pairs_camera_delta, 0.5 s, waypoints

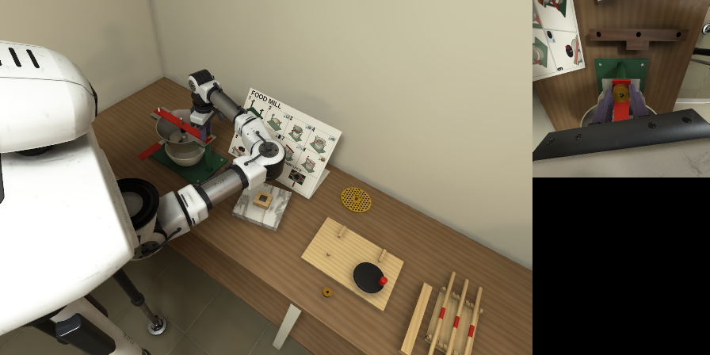R -223 -160 1146, -8 63 77, -36 70 -62, 27. Base. Camera 1786, 8 -64 -77

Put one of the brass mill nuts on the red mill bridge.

position x=+1 y=+2 z=+1 rotation rx=-5.7 ry=+40.6 rz=+48.9 grip=-27 | base forward=+0 left=+0 turn_left=+0.0
